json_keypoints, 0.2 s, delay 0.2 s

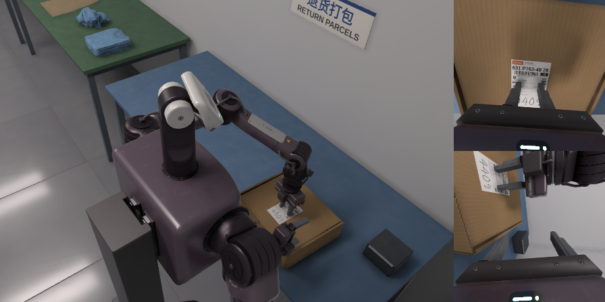R 416 -118 993, 97 -2 -26, 26 -1 97, 88. L 504 16 904, 0 0 -100, -10 -100 0, 33. Base. Camera -237 -498 2042, 46 54 -70, 78 -62 4
{"right": {"points": [299.7, -115.5, 1023.9, 401.6, -117.7, 940.7, 429.6, -118.6, 1045.1]}, "left": {"points": [504.1, 16.1, 1023.8, 501.6, -10.5, 903.8, 506.9, 42.7, 903.8]}, "base": [0.0, 0.0, 0.000]}

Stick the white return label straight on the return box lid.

{"right": {"points": [301.1, -115.3, 1023.5, 403.0, -117.6, 940.3, 430.9, -118.5, 1044.7]}, "left": {"points": [504.5, 15.8, 1024.8, 501.5, -10.9, 904.9, 506.9, 42.4, 904.8]}, "base": [-0.1, 0.0, 0.000]}
